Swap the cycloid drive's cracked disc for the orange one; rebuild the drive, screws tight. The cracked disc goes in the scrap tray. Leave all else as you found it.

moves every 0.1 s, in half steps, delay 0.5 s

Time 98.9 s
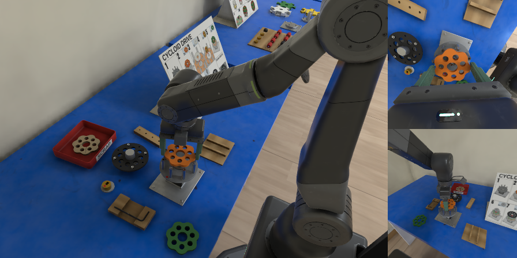C544 R503653382500600500600500490088e557531343

R502500499
R503502501
hold
R500500500
R500500500
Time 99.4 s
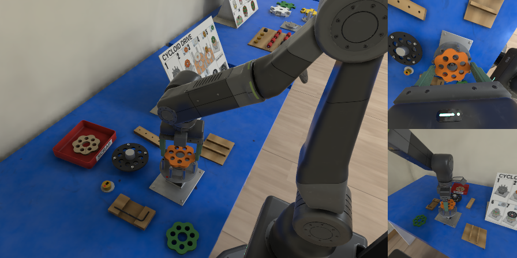C544 R503654382500600500600500490088e556531343

R500504500
R501506497
R501504497
hold
hold
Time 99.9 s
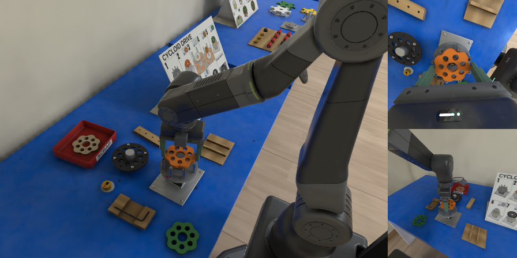C544 R503655382500600500600500490088e556531343

R502510499
R502520499
R500522500
R500520500
R500514500
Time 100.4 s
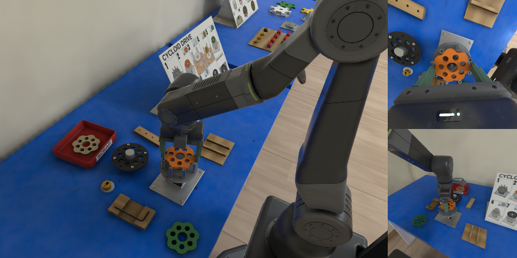C544 R503656382500600500600500490088e555531344

R502506499
hold
R501500497
R502500499
R504500499
